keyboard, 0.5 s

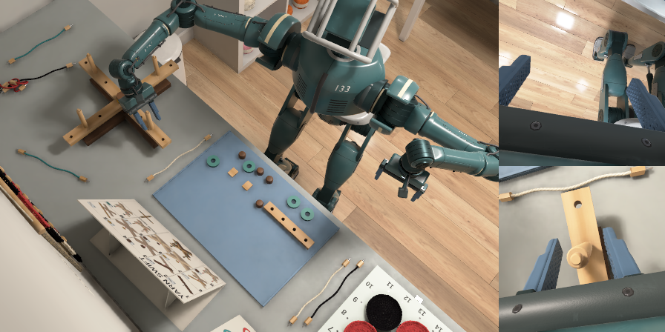R -287 1447 886, 33 87 -36, -73 -1 -69, 48. L 472 1340 610, 0 100 1, -82 0 57, 110. Base. Camera 2370, 3 89 45, 100 -3 0

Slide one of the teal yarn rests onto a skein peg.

R> d6 r9 s3 i1 q1 j1 z12
